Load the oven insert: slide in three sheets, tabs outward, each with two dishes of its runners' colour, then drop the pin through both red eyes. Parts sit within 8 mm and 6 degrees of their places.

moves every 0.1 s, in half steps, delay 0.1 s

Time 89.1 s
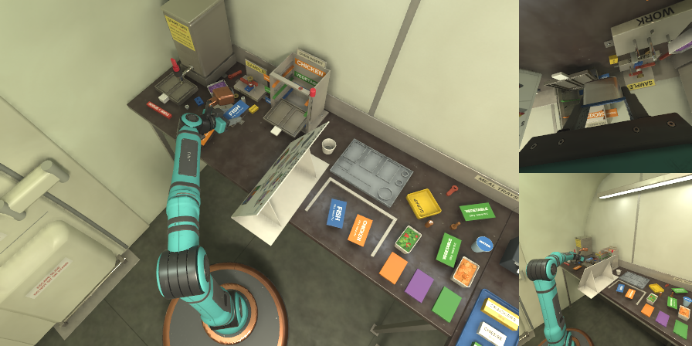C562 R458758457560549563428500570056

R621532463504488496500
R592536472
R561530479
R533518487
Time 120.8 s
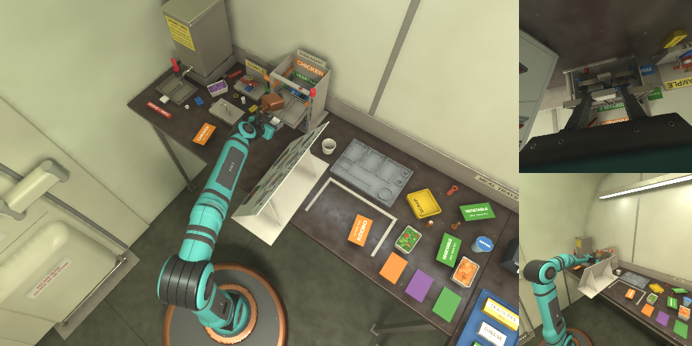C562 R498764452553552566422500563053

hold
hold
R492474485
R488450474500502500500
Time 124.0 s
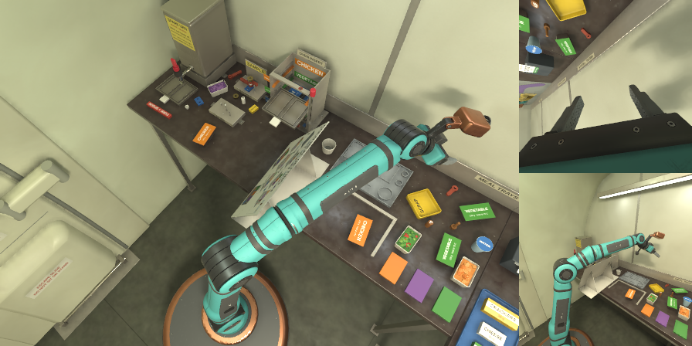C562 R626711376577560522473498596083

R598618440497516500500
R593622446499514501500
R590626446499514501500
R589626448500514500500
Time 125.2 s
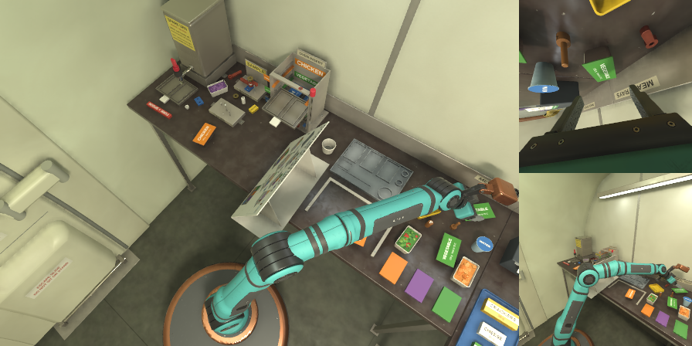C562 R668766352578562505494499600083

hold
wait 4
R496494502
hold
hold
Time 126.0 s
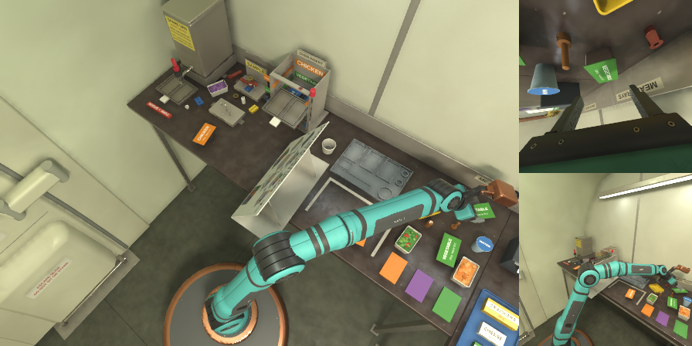C562 R669767351578562505494500600083

R496496499
hold
hold
R507512501500498503497
R516530503499496507500
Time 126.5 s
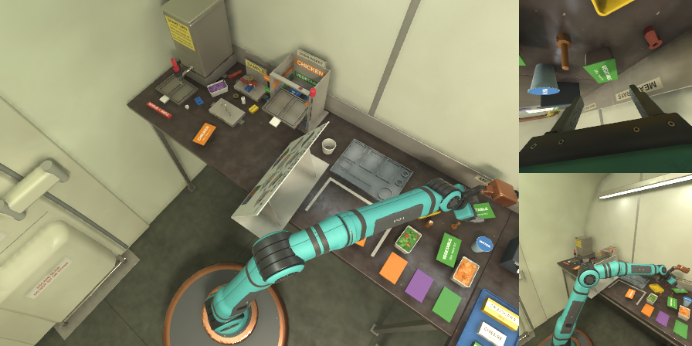C562 R669767352578562505494500600083

R523550504499494510500
R524560506499494510500
R519558503499494507500
R511554502
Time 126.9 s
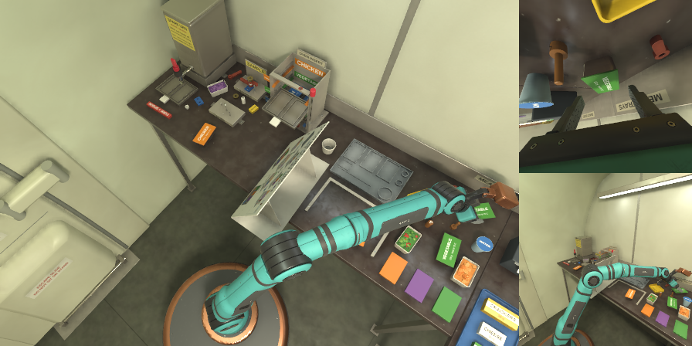C562 R673776352575566507491500600080

R506546500
R503534500
R499520499
hold
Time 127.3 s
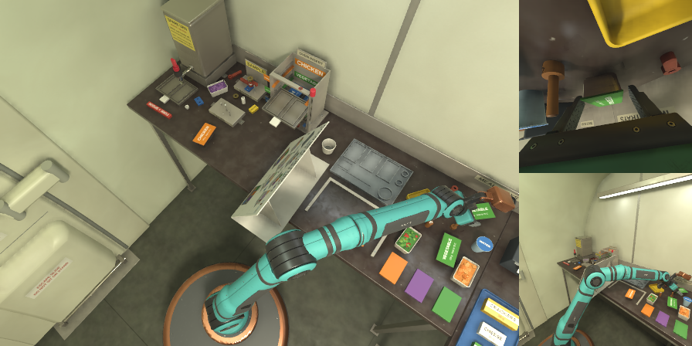C562 R674784353574567507490500600080

hold
R499496499500500500473
hold
hold
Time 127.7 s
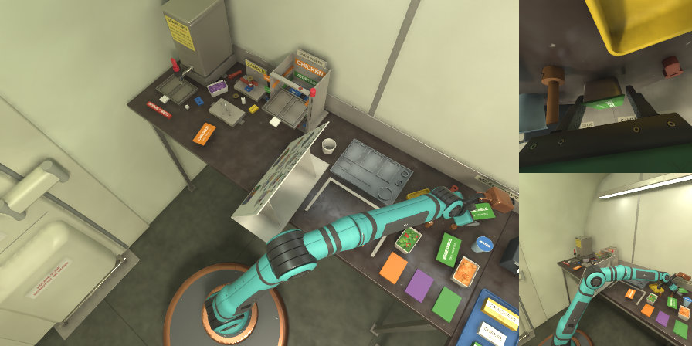C562 R674785353574567507490500600061

R497496500
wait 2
R497466500
R497434500
R490394502
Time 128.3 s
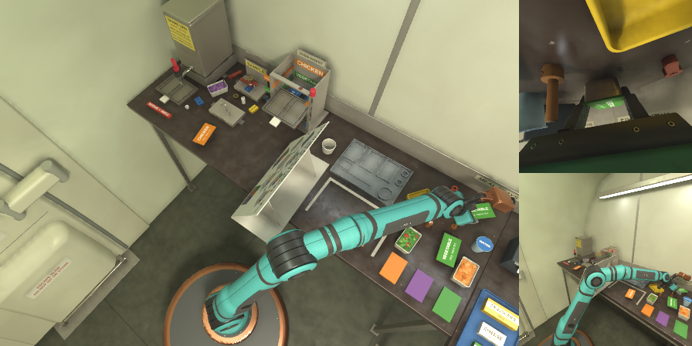C562 R675783353574567507490500600056

R479374506501498499500
R456362517501494499500
R432360531503490497500
R415358539501488496500
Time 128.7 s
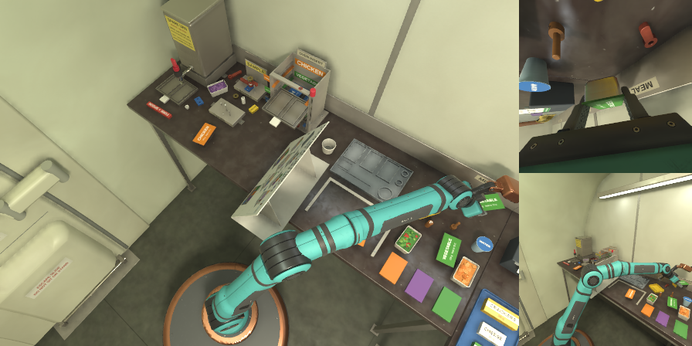C562 R671763354573567509488500599056

R406356543501488496500
R405358541500488497500
R405358544501486499500
R405358544503486497500
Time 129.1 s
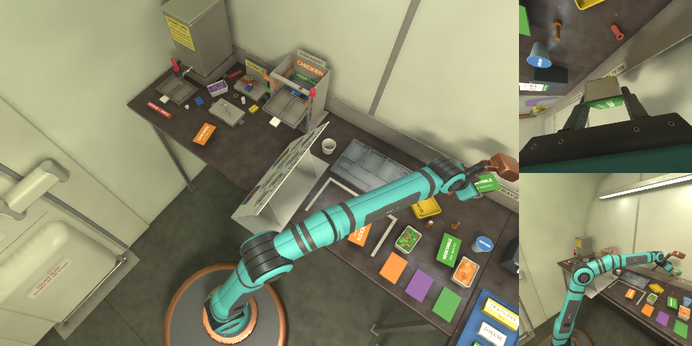C562 R656740362574566514481500598056

R403356543503486497500
R399360544503486497500
R395364546503486497500
R387374552503486497500
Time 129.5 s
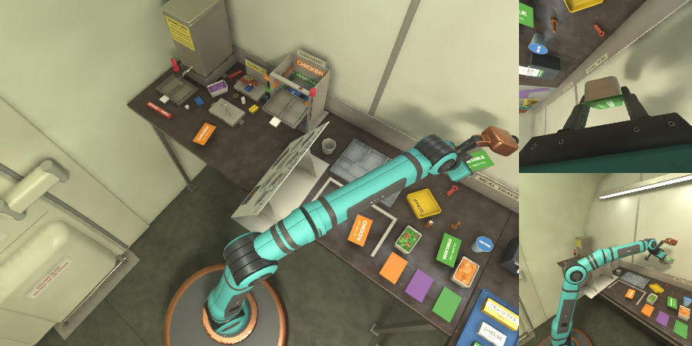C562 R640717369573565521474499596056

R379384556503484497500
R369398560503482497500
R361414564503480497500
R353430567501480496500
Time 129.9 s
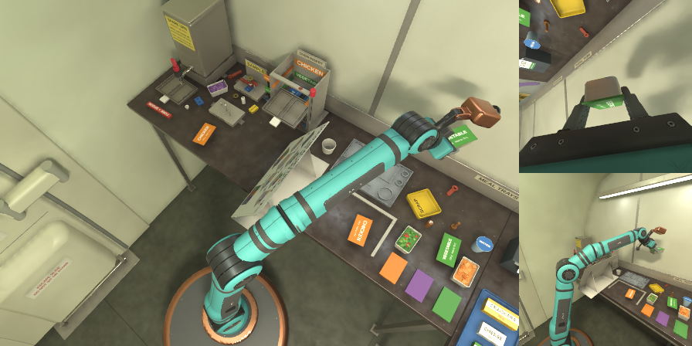C562 R620698379572563528465498594056

R347446570501480496500
R343462572503478497500
R340476572503478497500
R340492572503478497500
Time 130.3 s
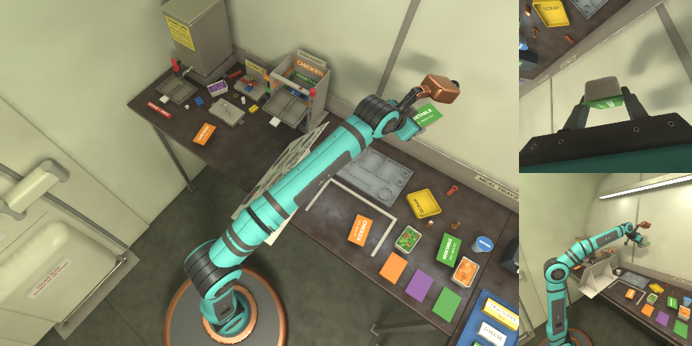C562 R594690391570561537454499589056

R340504572503478497500
R340518572503478497500
R341532571503478497500
R346548569503480497500
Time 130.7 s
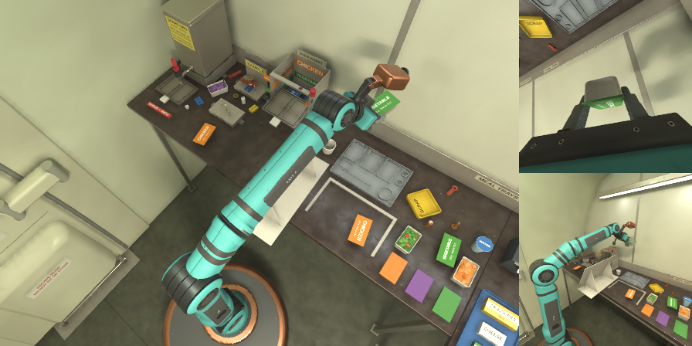C562 R568691403566559546444499583056

R350562567503482497500
R358576564501482499500
R363588561501482499500
R372602557503484500500
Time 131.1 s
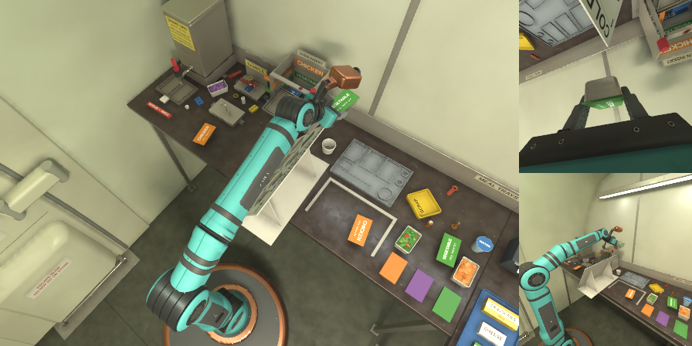C562 R544701414562558553435500576056

R377612554503486500500
R384620552503488500500
R388624551501486499500
R390626549501486499500
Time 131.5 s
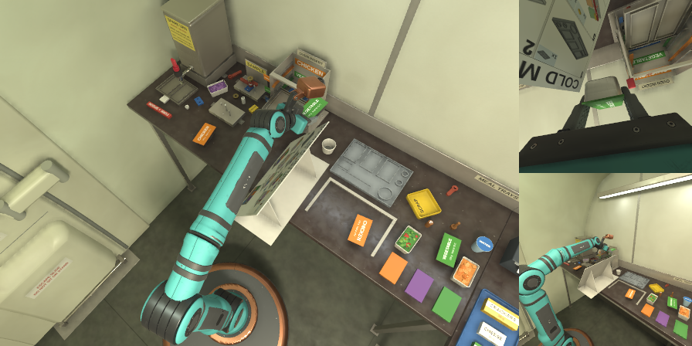C562 R523720423558556558430499571056

R391626548500488500500
R395620546500488500500
R405608541500490500500
R426586533501490499500
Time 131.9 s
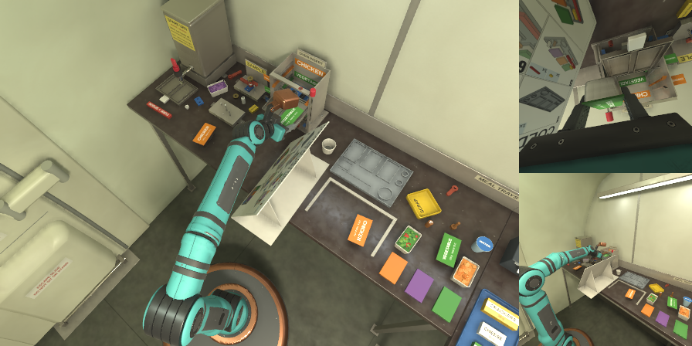C562 R506740432555556562425500566056

R446560522
R471532512
hold
hold
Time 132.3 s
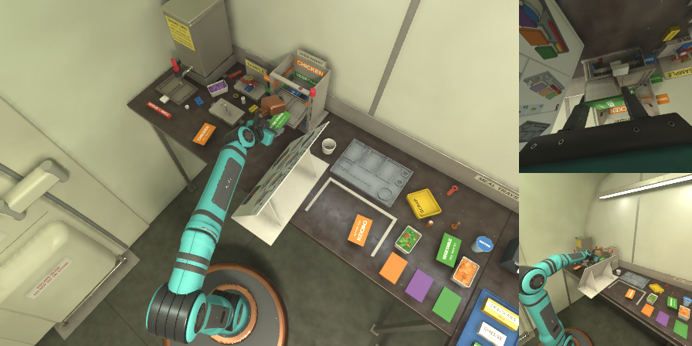C562 R497751436553555565423500563056

R500496497
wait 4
R501498496
hold
hold
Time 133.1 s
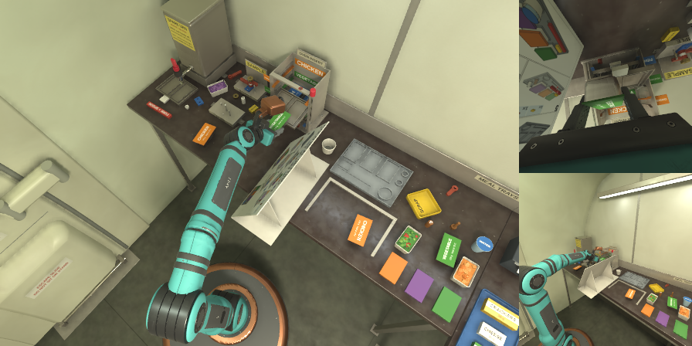C562 R497751436553555565423500563056

hold
hold
R514508515
R529518534
R546526554
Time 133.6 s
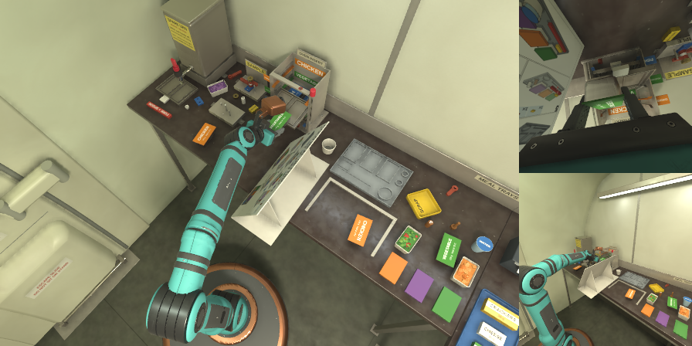C562 R498752436553555565423500563056

R553522563
R555510565
R553498563
R547490555
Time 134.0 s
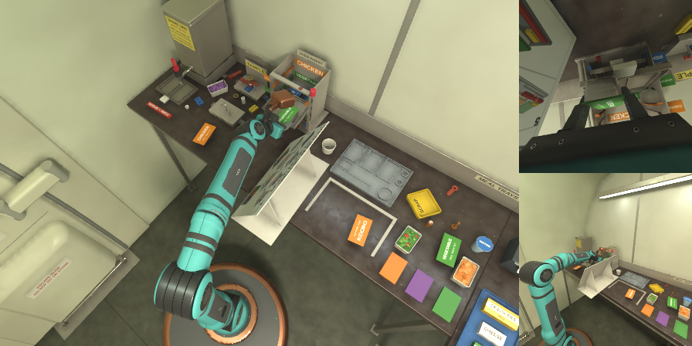C562 R507755447553555565423500563056

R541490547
R532494536
R524498527
R515508516
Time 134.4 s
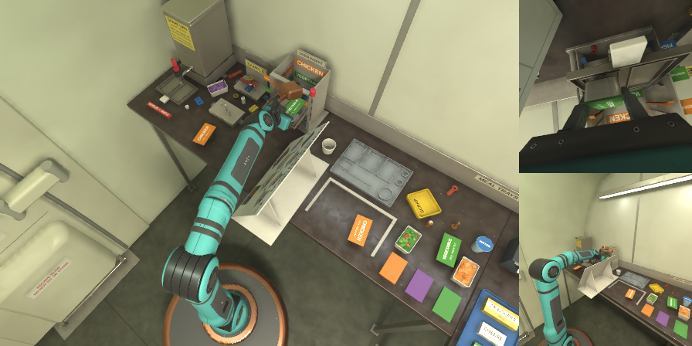C562 R513755455553555564423500563056

R507514507
R501512501
R500506500500500500510
R500500497
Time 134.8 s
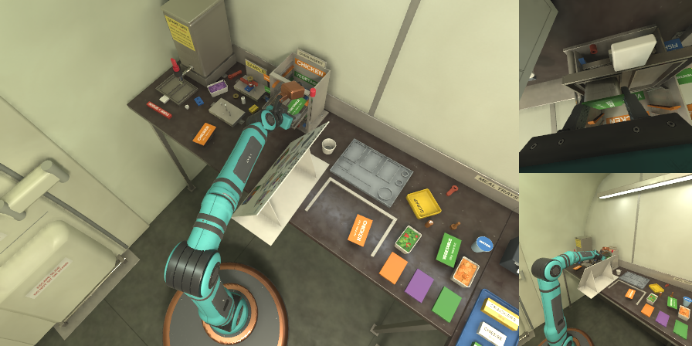C562 R515757457553555565423500563056

R500498497
hold
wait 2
R485480481
R469460462
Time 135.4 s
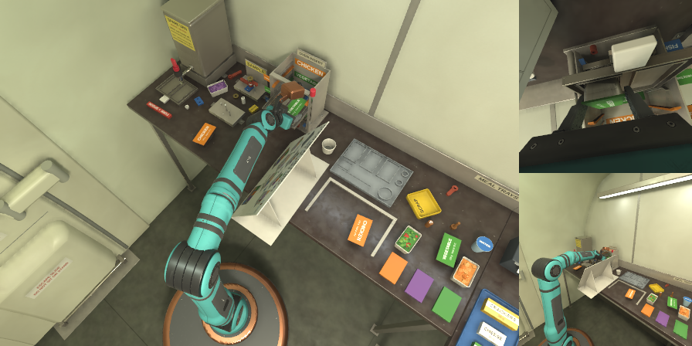C562 R515757457553555565423500563066

R455438442
R455426431
R480424429
R513420431
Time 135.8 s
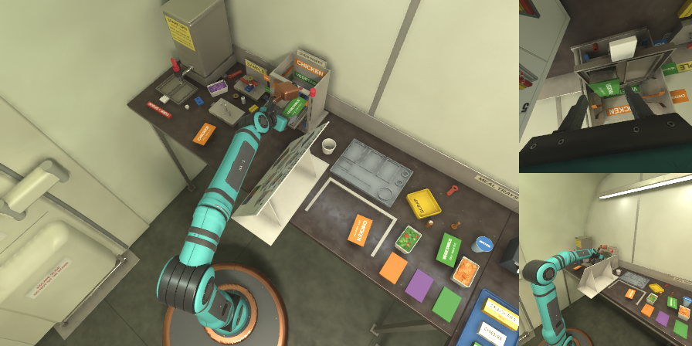C562 R508748448553555565423500563066

R551410427499498499500
R573400423
R585390415499498499500
R588390412499498499500
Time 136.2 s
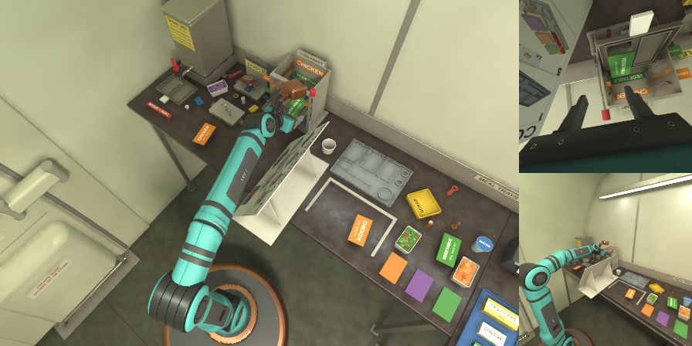C562 R516733436552555565422501563066

R591390409499498499500
R594394409499498499500
R598400408499498499500
R600408405497498497500
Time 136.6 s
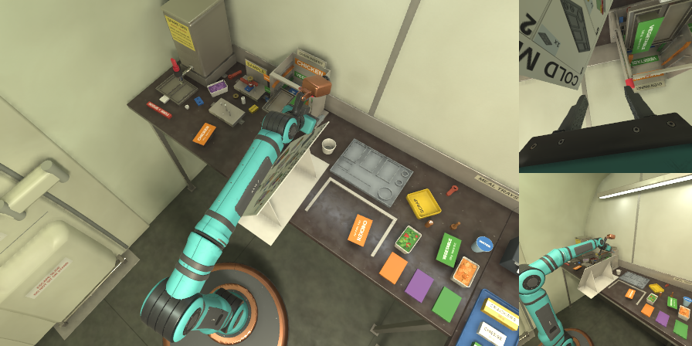C562 R532715421551556565421501561066

R604418400497498497500
R608428396497498497500
R611440393498496496500
R614452390498496496500
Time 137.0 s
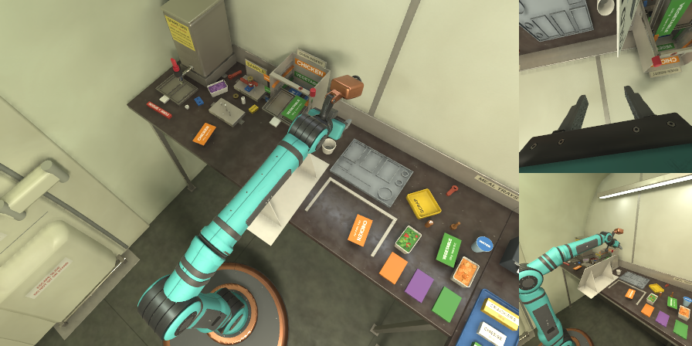C562 R549702405551557565420503560066

R616464387498496496500
R618474385497498497500
R619488386496498496500
R619500386496498496500
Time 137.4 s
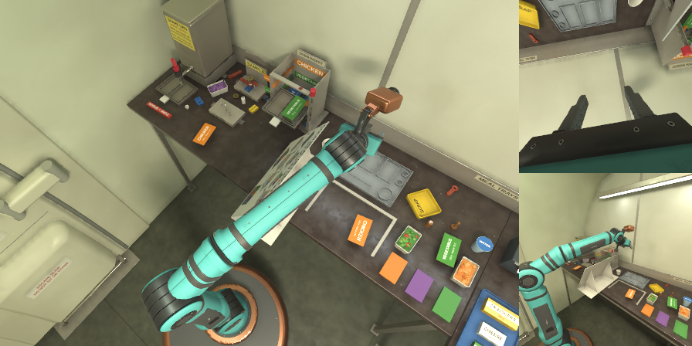C562 R569696386550557566418505558066

R618512388496496496500
R616522387
R614538390497496497500
R611550393497498497500
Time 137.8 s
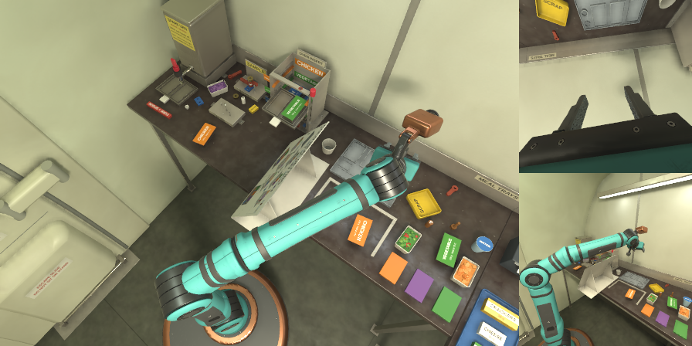C562 R589699368549557566417508555066

R606568396497496497500
R600580402497498497500
R595594408497498497500
R587604414497498497500
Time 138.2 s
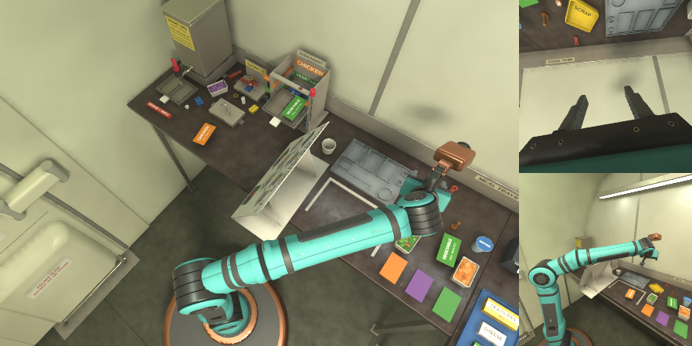C562 R608710350548557566416509553066

R582614420497498497500
R576620423497498497500
R575624427496498499500
R573626426
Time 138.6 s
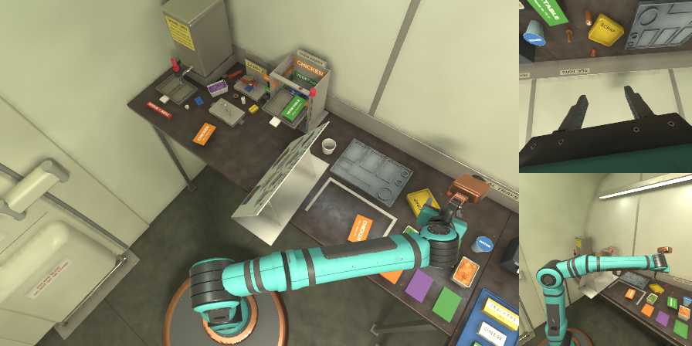C562 R622730337548558566415511552066

R574626429496498499500
R571624429
R568616432497498497500
R560606438
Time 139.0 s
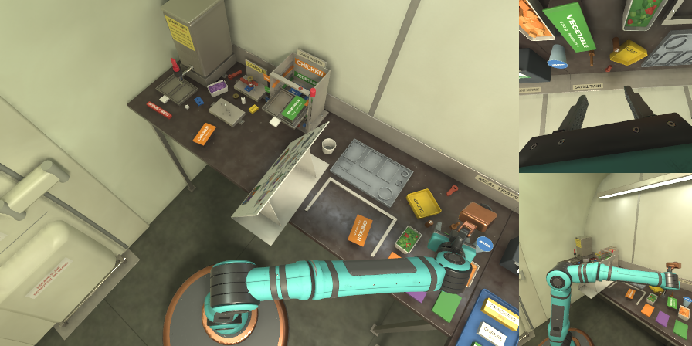C562 R635751325548559565415513551066

R548582452499498499500
R532556467
R516528482
hold
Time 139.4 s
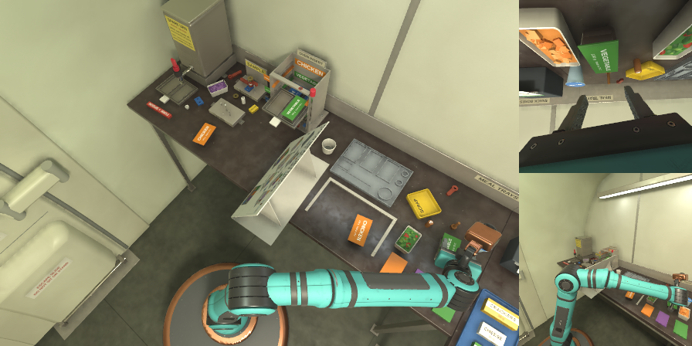C562 R643765317547559566414514550066

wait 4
R496496499
R494496500
hold
hold
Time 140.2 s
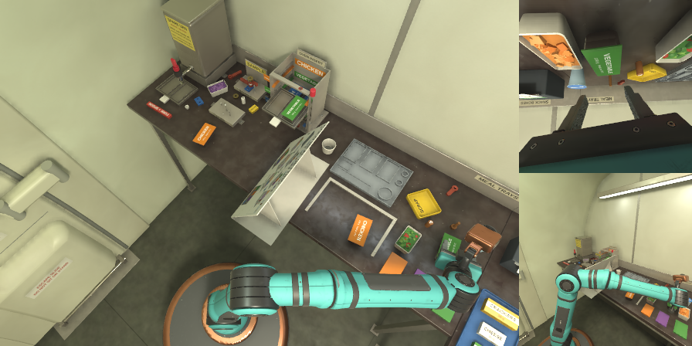C562 R643766317547559565414514550066

hold
R501510508503500508500
R504524517507500517500
R507538522507500522500
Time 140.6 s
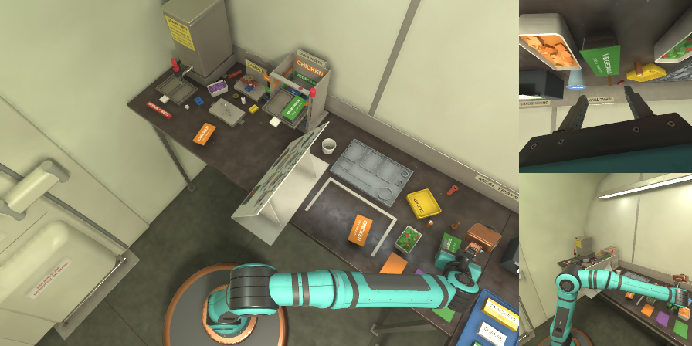C562 R643767318546559566414511550066

R507542519507502519500
R501544511505500512500
R499542504
R497538500
